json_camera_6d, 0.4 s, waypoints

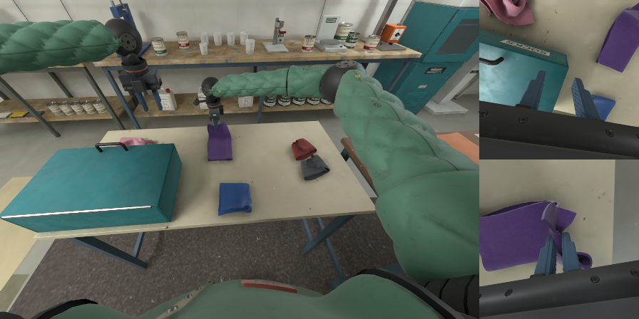R -125 -179 895, 0 67 75, -9 -74 66, 10. L -320 -194 617, -1 67 75, 99 -10 10, 40. Base. Head -5 48. Camera 626, 0 -66 -75
{"right": {"position": [-0.125, -0.179, 0.895], "rotation": [-0.996, 0.065, -0.065, -0.092, -0.744, 0.662], "gripper": 0.010}, "left": {"position": [-0.320, -0.194, 0.617], "rotation": [-0.145, -0.738, 0.659, 0.989, -0.103, 0.102], "gripper": 0.040}, "base": [0.000, 0.000, 0.000], "head": [-0.086, 0.838]}

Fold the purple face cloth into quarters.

{"right": {"position": [-0.121, -0.163, 0.862], "rotation": [-0.996, 0.067, -0.062, -0.091, -0.800, 0.593], "gripper": 0.006}, "left": {"position": [-0.320, -0.194, 0.617], "rotation": [-0.145, -0.738, 0.659, 0.989, -0.103, 0.102], "gripper": 0.040}, "base": [0.000, 0.000, 0.000], "head": [-0.086, 0.838]}
